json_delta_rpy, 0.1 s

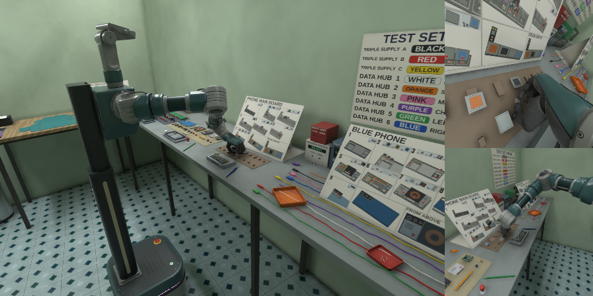R 558 -213 1, 5 -1 -100, 60 -80 4, 2, tips 17 34 107, 18 59 108, 6 43 75, -10 40 66, -21 39 60. Base. Camera -192 -1189 565, 51 76 -39, 82 -58 -5

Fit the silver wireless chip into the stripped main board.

{"arm": {"position": {"x": -0.2, "y": 0.1, "z": -0.9}}}
